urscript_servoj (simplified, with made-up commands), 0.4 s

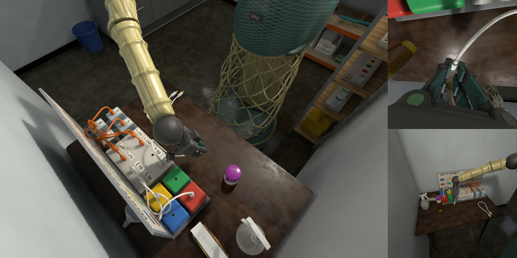R joints 99 12 61 83 129 65 -99, 717 126 107, -35 19 -92, -45 -89 -1, 15. Torso joints 661. Base. Camera 951 336 801, -36 -35 -86, -65 76 -4
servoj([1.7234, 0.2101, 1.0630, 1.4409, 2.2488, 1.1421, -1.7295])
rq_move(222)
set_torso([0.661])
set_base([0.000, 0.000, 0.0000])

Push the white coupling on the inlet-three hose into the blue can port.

servoj([1.8710, 0.1431, 0.9983, 1.5268, 1.9590, 1.0834, -1.8346])
rq_move(238)
set_base([0.000, 0.000, -0.0004])
